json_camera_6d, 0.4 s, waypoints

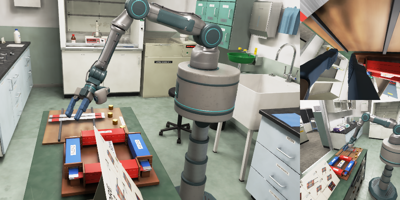R -344 81 1236, -33 85 -42, 93 21 -31, 34. Base. Camera 1492, 6 -94 -35
{"arm": {"position": [-0.344, 0.081, 1.236], "rotation": [0.178, 0.489, 0.854, 0.928, 0.206, -0.312], "gripper": 0.034}, "base": [0.000, 0.000, 0.000]}

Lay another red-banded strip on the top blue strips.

{"arm": {"position": [-0.351, 0.067, 1.313], "rotation": [0.416, 0.551, 0.723, 0.682, 0.337, -0.649], "gripper": 0.034}, "base": [0.000, 0.000, 0.000]}
